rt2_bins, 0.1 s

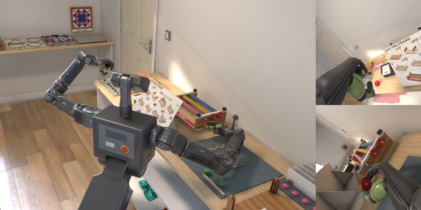R 522 -302 896, -15 98 -11, 96 12 -24, 39, tips 15 19 124, 24 73 125, 7 73 125, -10 43 56, -22 42 51. L 440 358 1136, 40 -12 -91, -88 24 -42, 16, tips 17 -26 107, 17 -69 108, 6 -44 74, -10 -40 66, -22 -39 60. Base. Camera -1182 -676 1857, 83 35 -44, 41 -91 6

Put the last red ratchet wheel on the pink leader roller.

0 135 126 127 134 147 109 190 128 128 128 128 128 128 128 128 128 128 128 128 128 128 128 128 128 128 128 128 128 213 128 128 128 128 128 128 128 128 128 128 128 128 128 128 128 128 128 128
